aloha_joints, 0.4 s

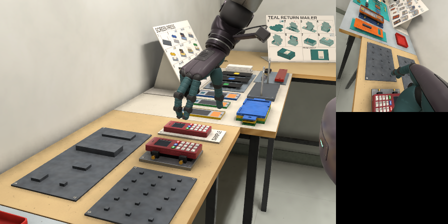R joints 18 23 -13 120 -124 -54 49, 407 -60 136, 0 1 -100, 49 87 1, 96, tips 15 -12 123, 24 104 125, 6 106 125, -10 40 66, -22 39 60. Torso joints 685. Base. Camera 195 695 385, 35 -88 -31, -93 -37 1
[0.310, 0.401, -0.226, 2.094, -2.163, -0.951, 0.852, 1.00, 0.015, -0.012, 0.123, 0.024, 0.104, 0.125, 0.006, 0.106, 0.125, -0.010, 0.040, 0.066, -0.022, 0.039, 0.060, 0.685, 0.000, 0.000, 0.000]

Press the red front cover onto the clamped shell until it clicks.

done
